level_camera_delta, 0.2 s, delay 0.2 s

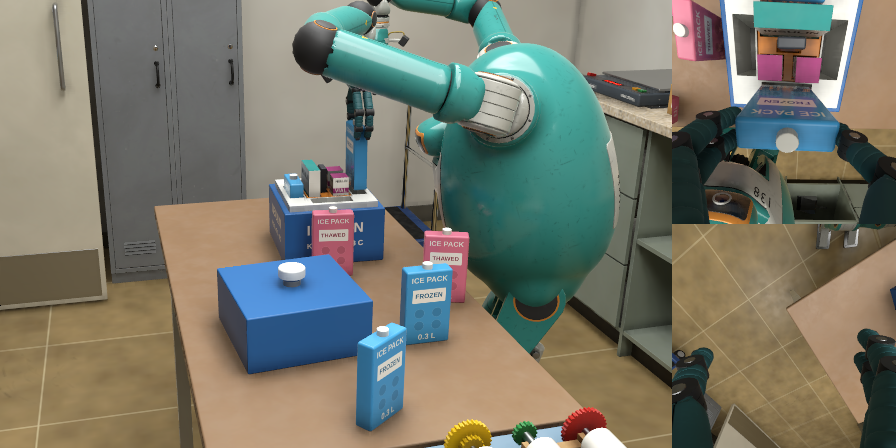R 112 408 2192, 0 100 0, -24 0 -97, 126, tips 0 -75 146, 12 74 147, -12 74 147. L 52 429 1784, 0 100 -1, -22 1 97, 79, tips 0 51 145, 12 -45 147, -12 -45 147. Base. Camera 1504, 0 34 94, 100 -1 0

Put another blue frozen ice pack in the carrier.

R500500500 L499510501500499500485t500469495i500527496m500527496
